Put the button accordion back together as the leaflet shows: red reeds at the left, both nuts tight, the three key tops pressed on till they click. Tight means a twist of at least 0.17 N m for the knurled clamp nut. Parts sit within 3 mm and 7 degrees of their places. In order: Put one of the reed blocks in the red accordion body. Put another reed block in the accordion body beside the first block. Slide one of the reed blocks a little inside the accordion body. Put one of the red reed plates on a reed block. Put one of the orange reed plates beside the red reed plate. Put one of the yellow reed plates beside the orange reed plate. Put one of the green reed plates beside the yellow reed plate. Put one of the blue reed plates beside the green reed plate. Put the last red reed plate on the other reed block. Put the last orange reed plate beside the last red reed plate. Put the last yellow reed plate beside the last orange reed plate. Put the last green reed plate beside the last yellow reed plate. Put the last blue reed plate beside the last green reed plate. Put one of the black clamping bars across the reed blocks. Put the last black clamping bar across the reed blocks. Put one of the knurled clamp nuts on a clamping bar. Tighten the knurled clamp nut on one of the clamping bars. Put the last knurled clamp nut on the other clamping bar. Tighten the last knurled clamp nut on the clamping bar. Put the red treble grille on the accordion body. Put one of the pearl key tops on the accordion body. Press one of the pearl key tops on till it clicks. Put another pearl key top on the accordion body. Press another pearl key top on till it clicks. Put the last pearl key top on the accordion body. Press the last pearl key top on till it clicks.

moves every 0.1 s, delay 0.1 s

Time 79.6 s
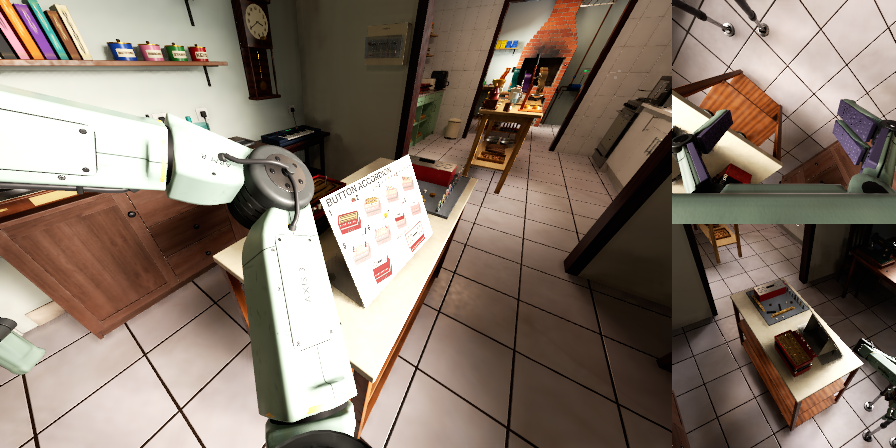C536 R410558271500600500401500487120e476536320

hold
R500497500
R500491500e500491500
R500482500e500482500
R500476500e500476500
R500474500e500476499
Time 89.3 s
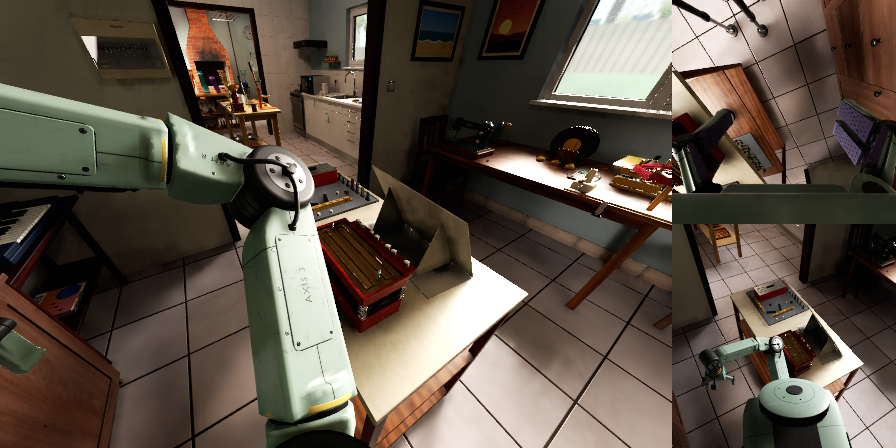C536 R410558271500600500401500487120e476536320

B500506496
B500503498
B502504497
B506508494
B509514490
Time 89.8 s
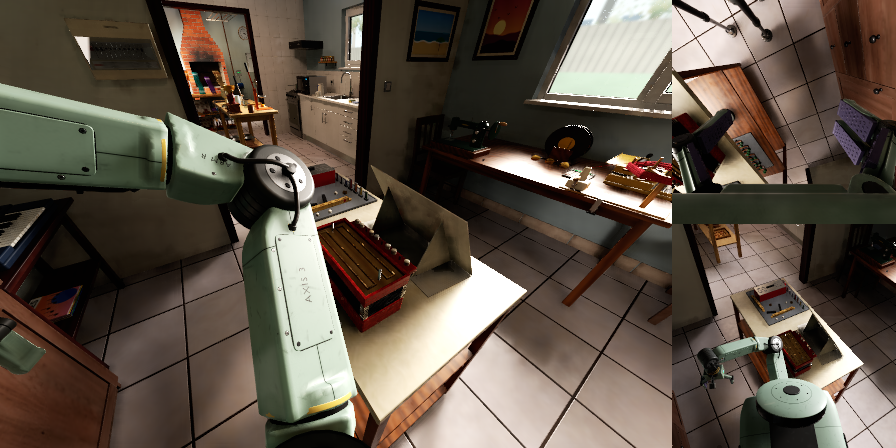C535 R410558272500600500401500487120e475536320

B512519486
B516524482
B519528478
B521532475
B523535473
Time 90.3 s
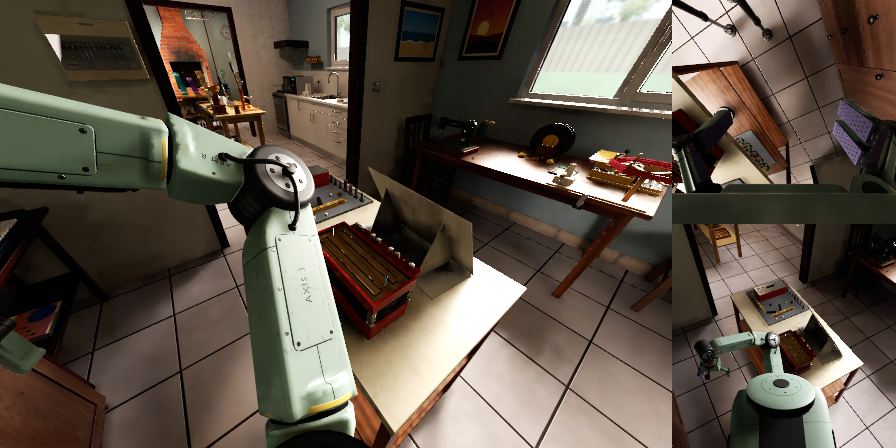C536 R410558271500600500401500487120e476536318

B525538471
B528541469
B528541468
B529542467
B530543466
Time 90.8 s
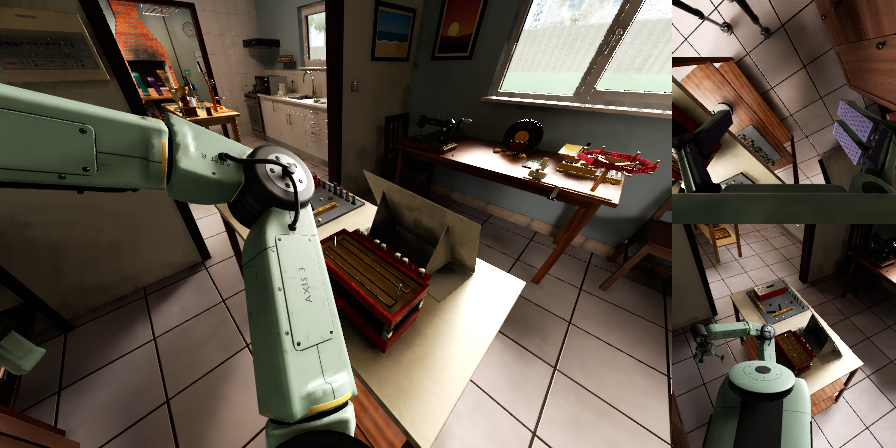C536 R410558271500600500401500487120e476536318

B529543467
B529543467
B528541468
B527539470
B524536472
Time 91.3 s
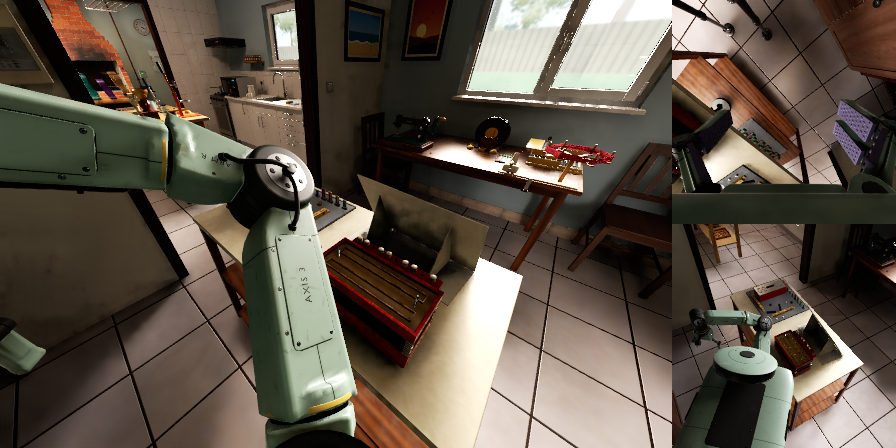C535 R410558271500600500401500487120e477536318

B522533475
B520530477
B517526480
B514521483
B511516487
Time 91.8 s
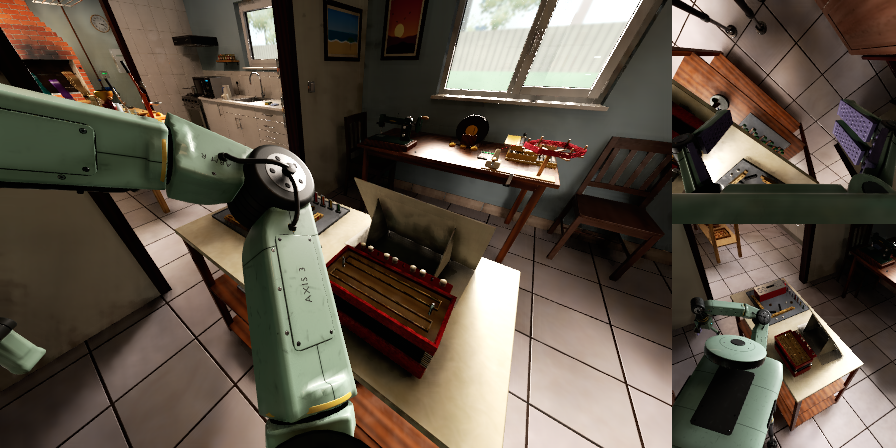C536 R410558271500600500401500487120e476536319

B508512491
B504507495
hold
B502503498
B506508495
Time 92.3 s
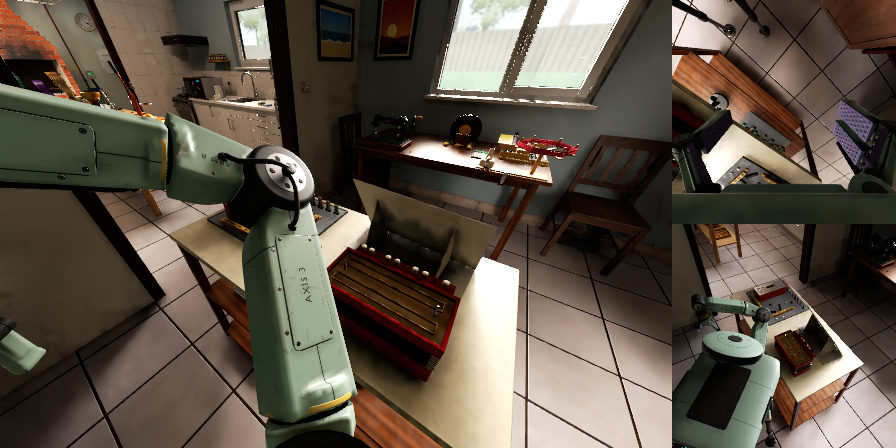C535 R410558271500600500401500487120e476536320

B510514490
B513519487
B516523484
B519526481
B522530479
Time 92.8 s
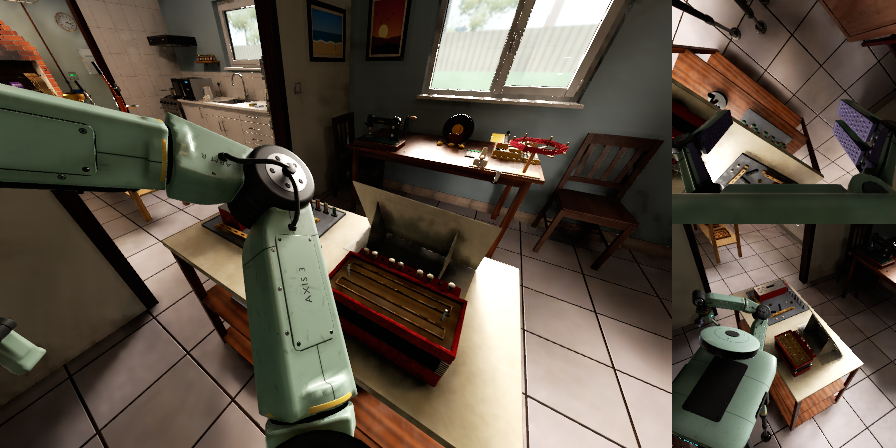C535 R410558272500600500401500487120e476536319

B524533477
B526537474
B527538473
B530540471
B531541470
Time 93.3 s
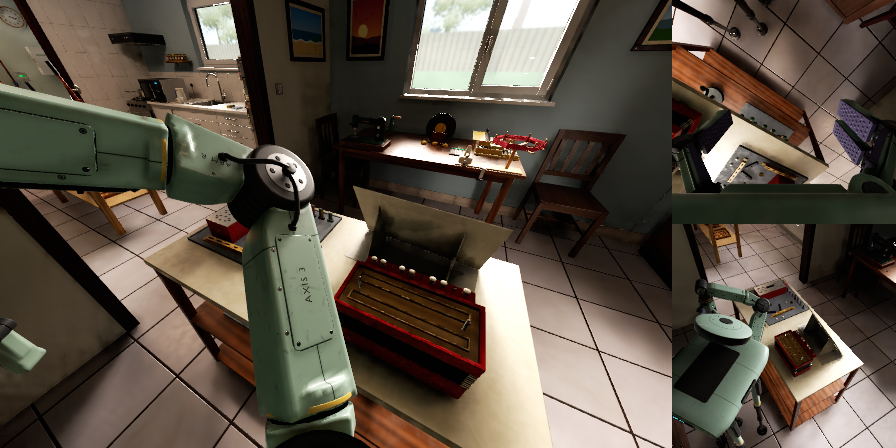C535 R410558272500600500401500487120e476536318

B531542469
B531543469
B532543469
B532543470
B531542470
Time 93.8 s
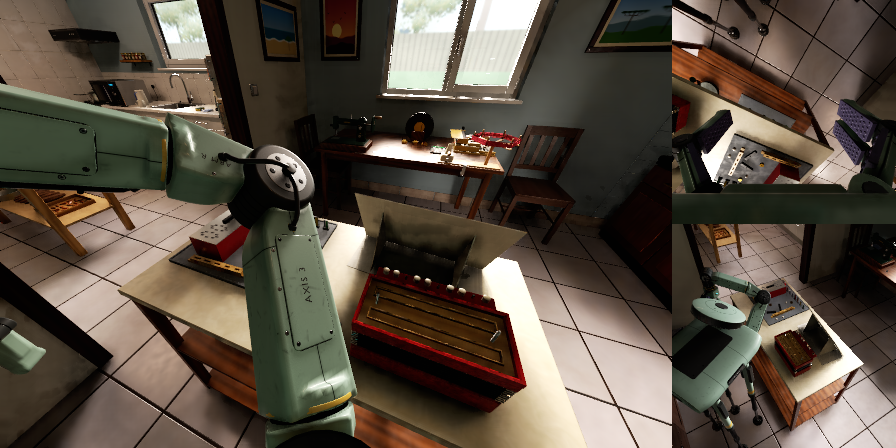C535 R410558271500600500401500487120e477536318

B529540471
B528538472
B526536475
B524533477
B521529479
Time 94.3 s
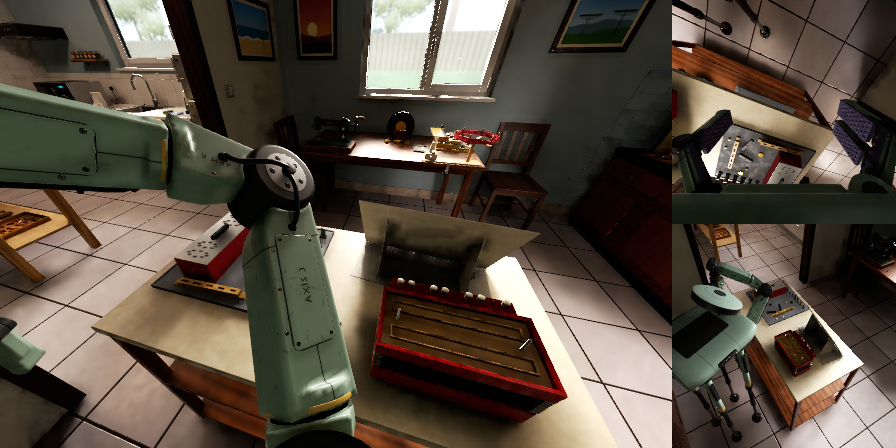C536 R410558271500600500401500487120e477536318

B519526481
B516523484
B513519487
B509514490
B506509494
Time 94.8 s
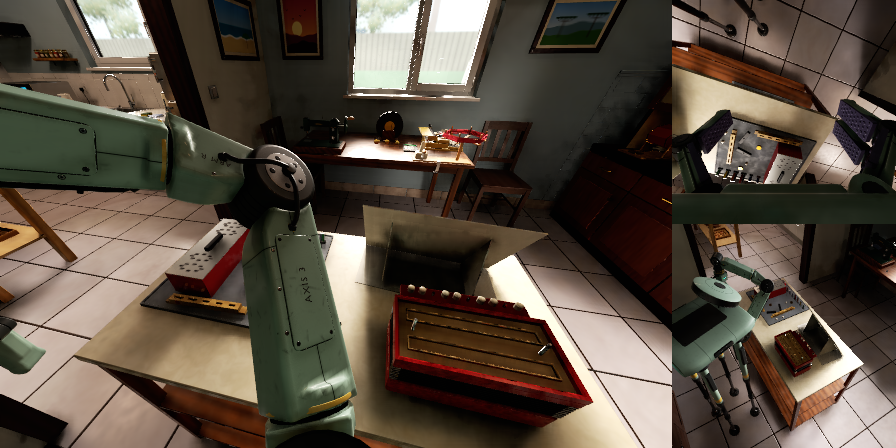C536 R410558271500600500401500487120e476536319

hold
hold
hold
hold
hold
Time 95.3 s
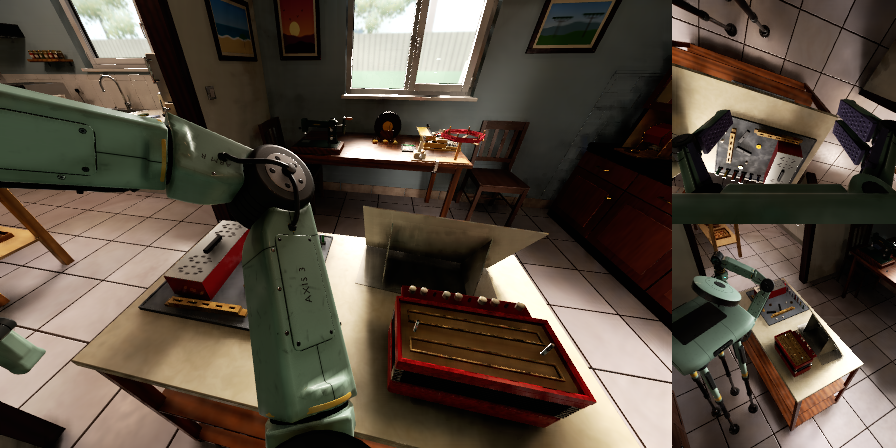C535 R410558271500600500401500487120e475536320

hold
B500502499
B501505496
B502510493
B503515490
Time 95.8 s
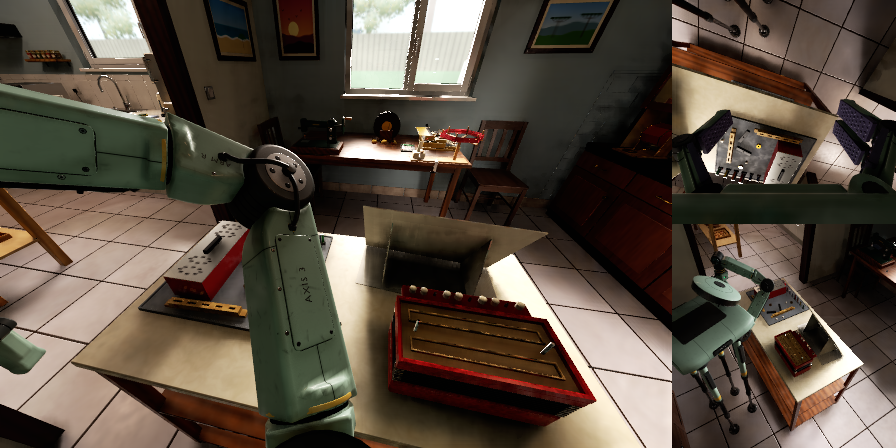C535 R410558271500600500401500487120e476536320

B504520488
B504524485
B505529482
B506532479
B507535477
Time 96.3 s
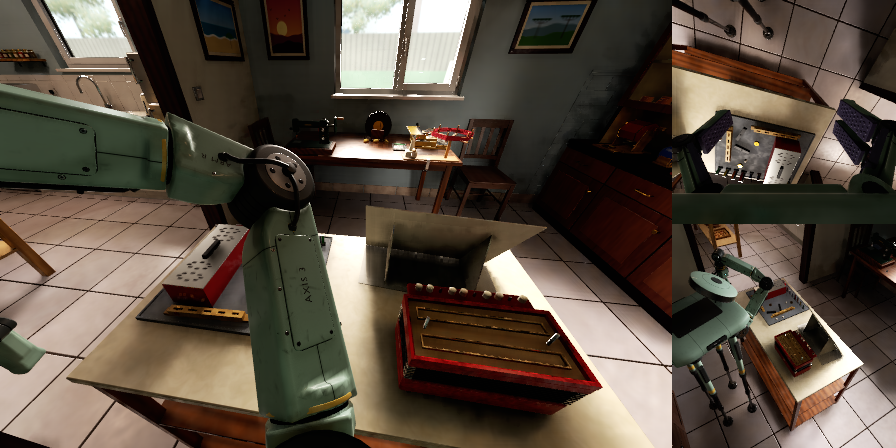C535 R410558272500600500401500487120e476536319

B507537476
B508540474
B509542473
B509544472
B509544472
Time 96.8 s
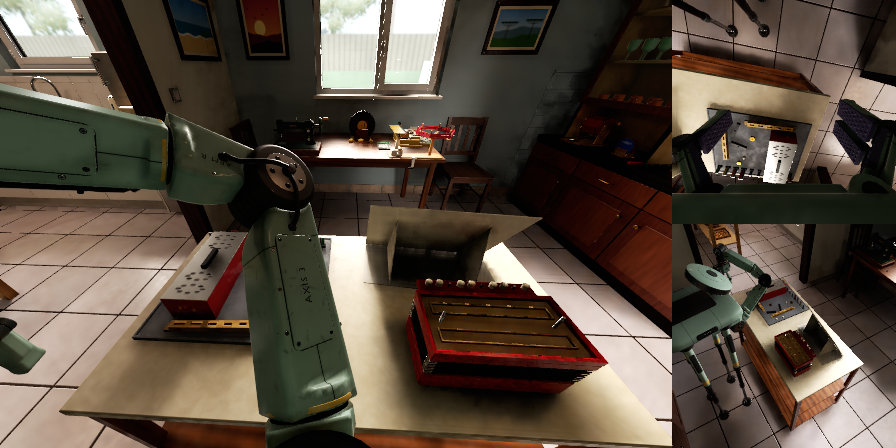C535 R410558271500600500401500487120e477536319

B509544471
B508543472
B508543473
B508542473
B508540474
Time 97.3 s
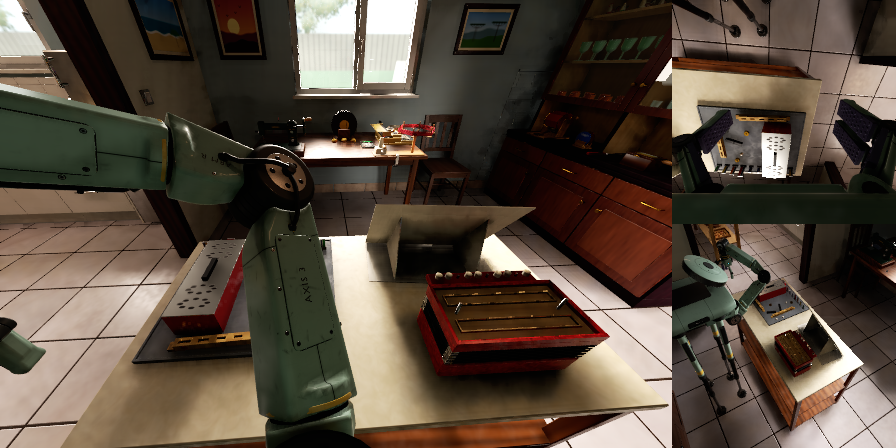C535 R410558272500600500401500487120e477536319

B508537476
B507535477
B506532479
B505529481
B505525485
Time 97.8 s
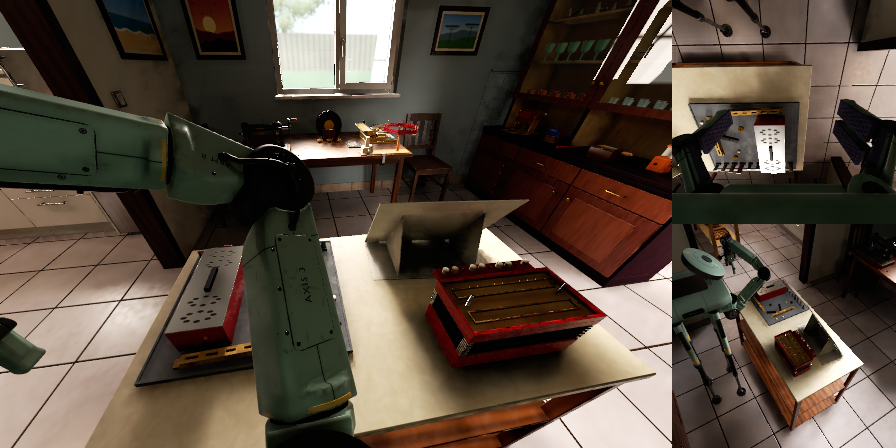C535 R410558271500600500401500487120e476536319

B504520487
B503515490
B502511493
B501506496
hold
